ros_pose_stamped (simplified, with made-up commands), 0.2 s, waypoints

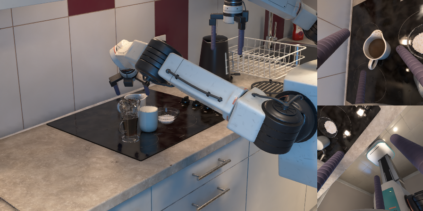R 535 -255 1206, 0 0 -100, 0 -100 0, 116. L 862 -76 1041, 41 -60 -69, -91 -23 -35, 116. Camera -484 1307 1655, 62 -71 -34, -75 -66 -1
right_pose: {position: {x: 0.5349, y: -0.2549, z: 1.2056}, orientation: {x: -1.000, y: 0.000, z: 0.001, w: 0.001}}
right_gripper: {position: 0.1160}
left_pose: {position: {x: 0.8622, y: -0.0762, z: 1.0406}, orientation: {x: 0.683, y: -0.615, z: 0.384, w: 0.091}}
left_gripper: {position: 0.1160}

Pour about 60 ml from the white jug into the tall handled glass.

right_pose: {position: {x: 0.5349, y: -0.2549, z: 1.2057}, orientation: {x: -1.000, y: 0.000, z: 0.000, w: 0.000}}
left_pose: {position: {x: 0.8511, y: -0.0588, z: 1.0848}, orientation: {x: 0.682, y: -0.617, z: 0.381, w: 0.093}}
